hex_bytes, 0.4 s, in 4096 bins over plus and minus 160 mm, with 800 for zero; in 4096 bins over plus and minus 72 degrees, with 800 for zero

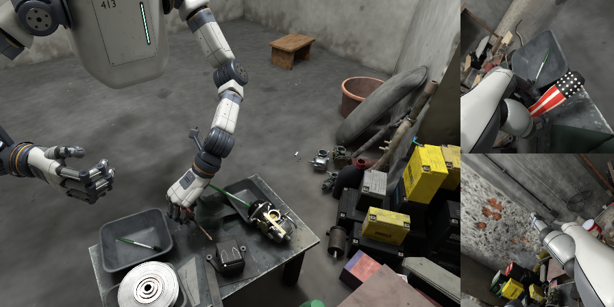R -217 333 403, 91 1 41, 41 0 -91, 0, tips 64 96 80, 23 81 105, 5 84 111, -13 78 106, -32 69 91. L -129 624 510, 1 100 0, 84 -1 54, 16, tips 16 -33 123, 21 -64 125, 4 -63 125, -12 -63 121, -28 -61 109. Camera 916, -1 64 77, 100 2 0

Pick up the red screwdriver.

800800800800800800FFF8008008008008008008008008008008008008008008007E584750688885F78CFC6800800800800800800800800800800800800800800800
